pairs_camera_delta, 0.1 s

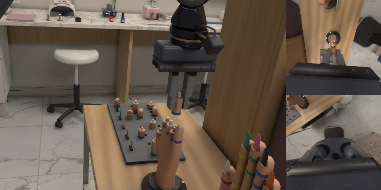R -206 -125 352, -9 91 41, -18 39 -90, 110. L 70 15 640, -9 91 41, -96 2 -27, 17. Camera 493, 9 -91 -41

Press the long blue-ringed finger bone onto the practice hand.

R: position x=+0 y=+0 z=+0 | L: position x=+0 y=+9 z=-1 rotation rx=-0.1 ry=+0.7 rz=+0.3 grip=-17
